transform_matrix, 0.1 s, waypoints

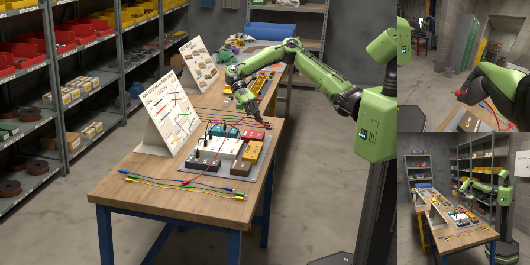R 403 -307 1012, -22 44 -87, 38 86 33, 1, tips 17 35 125, 16 58 126, 6 45 63, -10 43 56. Base. Camera 1358 1101 1676, -41 -82 -40, -90 44 1
matrix: -0.899 0.378 -0.224 0.403 0.254 0.863 0.436 -0.307 0.358 0.334 -0.872 1.012; gripper: 0.001; thumb: 0.017 0.035 0.125; index: 0.016 0.058 0.126; middle: 0.006 0.045 0.063; ring: -0.010 0.043 0.056
base: 0.000 0.000 0.000

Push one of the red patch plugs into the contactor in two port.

matrix: -0.906 0.365 -0.213 0.404 0.250 0.870 0.424 -0.308 0.340 0.331 -0.880 1.012; thumb: 0.018 0.046 0.122; index: 0.018 0.046 0.122
